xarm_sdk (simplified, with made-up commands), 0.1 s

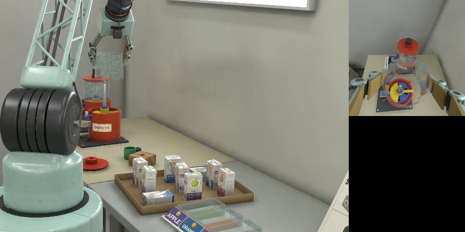R 971 430 334, 44 42 -80, 70 -71 1, 112. Base. Camera -869 -736 625, 88 41 -23, 43 -90 3
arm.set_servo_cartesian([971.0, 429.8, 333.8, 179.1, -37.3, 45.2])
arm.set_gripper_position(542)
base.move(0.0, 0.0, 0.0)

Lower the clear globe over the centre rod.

arm.set_servo_cartesian([966.4, 445.0, 279.7, 179.7, -38.0, 45.4])
arm.set_gripper_position(495)
base.move(-0.1, 0.0, 0.0)
